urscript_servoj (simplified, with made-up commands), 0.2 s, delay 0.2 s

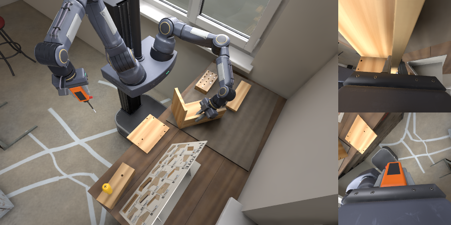R joints 33 -20 -27 100 -17 87 -24, 116 -490 334, -2 13 -99, -59 -80 -9, 42. L joints 4 83 55 60 -43 71 99, 519 -111 78, -30 -48 -82, 84 -55 1, 16. Torso joints 588. Base. Camera 653 -681 970, -26 47 -84, 79 60 9
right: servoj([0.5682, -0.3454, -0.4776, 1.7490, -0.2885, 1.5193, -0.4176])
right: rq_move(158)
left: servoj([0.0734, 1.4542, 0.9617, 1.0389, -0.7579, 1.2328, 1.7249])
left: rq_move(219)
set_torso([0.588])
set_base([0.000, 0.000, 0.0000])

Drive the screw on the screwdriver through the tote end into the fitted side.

right: servoj([0.6074, 0.0252, -0.6190, 1.7122, 0.0718, 1.5995, -0.2912])
right: rq_move(181)
left: servoj([0.0701, 1.4499, 0.9567, 1.0433, -0.7638, 1.2302, 1.7324])
left: rq_move(254)
set_base([0.000, 0.000, 0.0004])
